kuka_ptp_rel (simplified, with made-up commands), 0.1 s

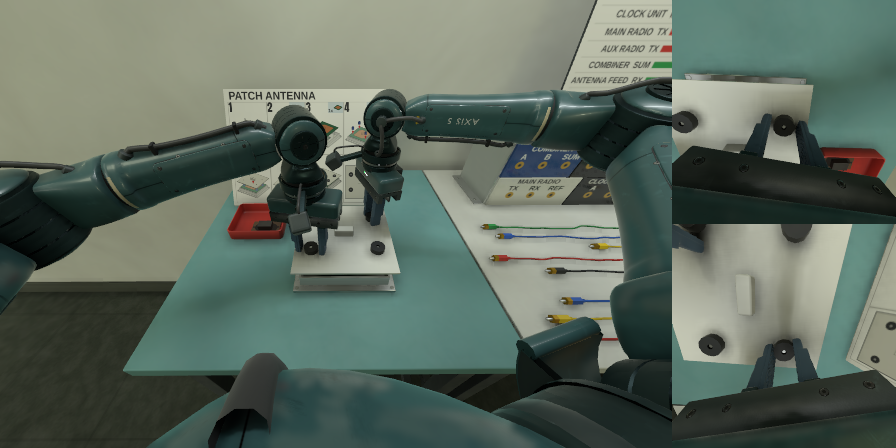R joints 108 47 -104 104 -78 86 143, 454 -206 876, 0 0 -100, 100 4 0, 25. L joints 92 5 -83 91 92 -97 -121, 401 -58 877, 0 0 -100, 45 89 0, 35. Torso joints 258. Base. Head -16 42. Camera 110 -23 1193, 71 -21 -67, -28 -96 0

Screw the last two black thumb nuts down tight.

R: PTP_REL {A1 0.09, A2 -0.05, A3 -0.09, A4 -0.04, A5 0.05, A6 -0.11, A7 4.42}
R: GRIP(18.5)
L: PTP_REL {A1 0.11, A2 -0.01, A3 0.10, A4 -0.07, A5 0.11, A6 -0.11, A7 -0.03}
L: GRIP(60.3)
